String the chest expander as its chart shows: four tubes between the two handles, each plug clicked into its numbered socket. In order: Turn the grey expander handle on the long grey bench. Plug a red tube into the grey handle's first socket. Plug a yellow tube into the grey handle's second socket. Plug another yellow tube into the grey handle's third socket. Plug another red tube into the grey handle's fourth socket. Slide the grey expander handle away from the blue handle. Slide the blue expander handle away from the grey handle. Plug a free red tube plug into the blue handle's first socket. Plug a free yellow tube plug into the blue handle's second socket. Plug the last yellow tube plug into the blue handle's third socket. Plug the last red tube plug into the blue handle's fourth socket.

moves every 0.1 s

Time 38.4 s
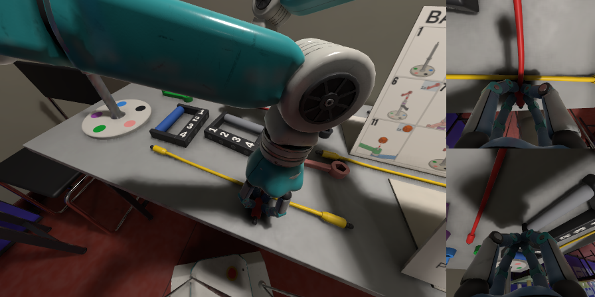C548 R508552357465593486451469419000t500494620i508500621m500503623r492500621e571480311 L517566282495599489594509534013t500508621i512500621m500482623r486500623e451493286 E492548

Rt500519487i472500475m500469471r528500475
Rt500511493i481500486m500477482r519500486
Rt500504497i491500494m500486490r510500494
Rt500497501i500500501m500496498r500500501
Rt500497501i501500501m500497498r500500501
hold
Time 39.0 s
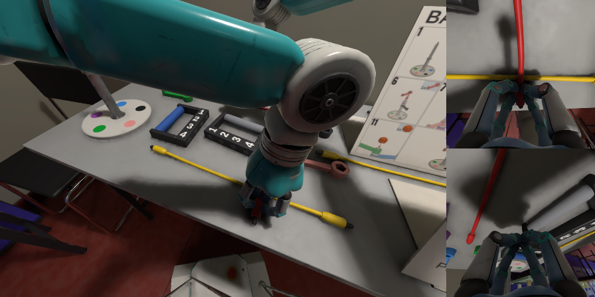C548 R508552357465593486451469419000t500492620i510500622m500504623r490500622e571480311 L517566282494599489594509534012t500508621i512500621m500482623r486500623e451493286 E492548

hold
Rt500508495i486500490m500484488r514500490
Rt500517488i474500478m500473475r526500478
Rt500518486i473500475m500471472r527500475
Rt500511493i482500487m500479483r518500486
Rt500503498i491500495m500488492r509500495
Rt500497502i500500501m500498499r500500501
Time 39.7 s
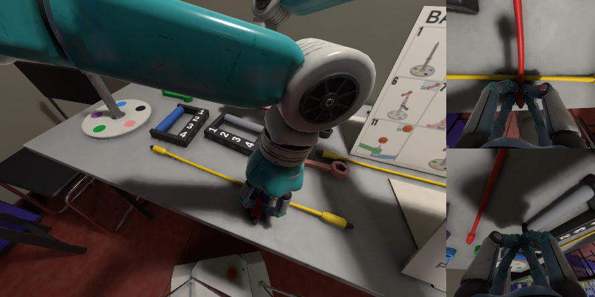C548 R508552357465593486451469419000t500494619i508500620m500503622r492500620e571480311 L517566282494599489594509534012t500508621i512500621m500482623r486500623e451493286 E492548

Rt500496501i501500501m500499499r499500501
Rt500497501
hold
Rt500508496i487500492m500486490r513500492
Rt500517489i476500480m500475478r525500480
